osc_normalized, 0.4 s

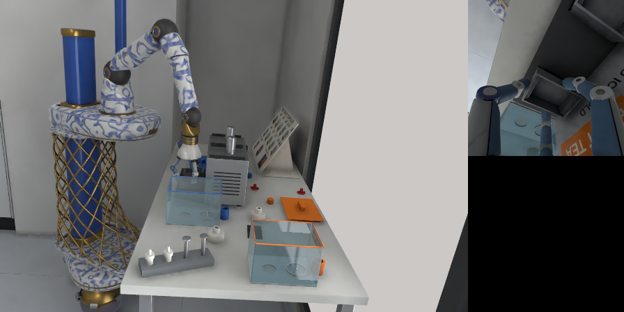R 493 -76 788, 0 -1 -100, 88 47 0, 60, tips 0 -37 146, 33 20 146, -33 20 146. Base. Camera 1214 -1199 1349, -41 86 -32, 89 45 9

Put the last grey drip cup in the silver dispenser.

[0.016, -0.005, -0.057, -0.064, -0.085, 0.000, 0.36, 0.000, 0.000, 0.000, 0.000, 0.000, 0.000, 0.000, 0.000, 0.000, 0.000, 0.000, 0.000]
